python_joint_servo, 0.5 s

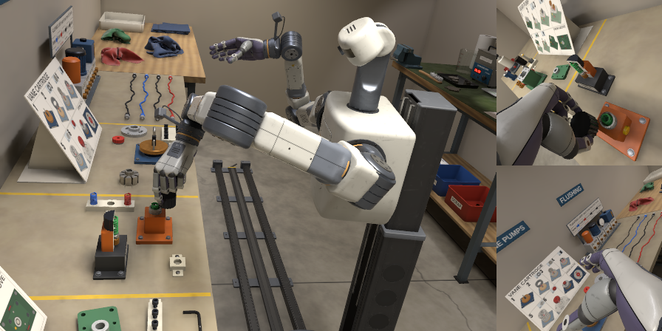R joints 16 64 42 141 -119 91 -73, 428 -377 367, 79 49 -35, 54 -84 5, 96, tips 15 -12 123, 21 106 124, 4 106 125, -13 107 122, -28 104 102. L joints 118 19 -115 105 91 -100 143, 511 115 123, 0 0 -100, -42 -91 0, 24, tips 15 -20 124, 15 -73 125, 6 -45 63, -10 -42 56, -22 -41 51. Torso joints 634. Base. Camera 362 1142 724, -4 -90 -44, -99 -1 11
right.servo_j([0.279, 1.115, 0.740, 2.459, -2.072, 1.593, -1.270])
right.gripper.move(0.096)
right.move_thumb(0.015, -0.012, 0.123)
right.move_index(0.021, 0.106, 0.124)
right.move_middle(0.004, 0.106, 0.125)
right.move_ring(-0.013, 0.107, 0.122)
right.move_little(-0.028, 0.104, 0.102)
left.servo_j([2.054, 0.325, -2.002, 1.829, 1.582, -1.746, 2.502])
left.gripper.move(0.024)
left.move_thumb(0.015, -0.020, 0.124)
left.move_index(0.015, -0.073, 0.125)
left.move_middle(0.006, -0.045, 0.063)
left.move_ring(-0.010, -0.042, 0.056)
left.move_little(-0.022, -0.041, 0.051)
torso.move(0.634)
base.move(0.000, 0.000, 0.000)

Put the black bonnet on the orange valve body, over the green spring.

right.servo_j([0.280, 1.114, 0.741, 2.459, -2.071, 1.595, -1.271])
left.servo_j([2.022, 0.282, -2.002, 1.722, 1.560, -1.736, 2.449])
left.gripper.move(0.009)
left.move_thumb(0.016, -0.038, 0.120)
left.move_index(0.017, -0.055, 0.122)
left.move_middle(0.007, -0.045, 0.063)
left.move_little(-0.021, -0.041, 0.051)
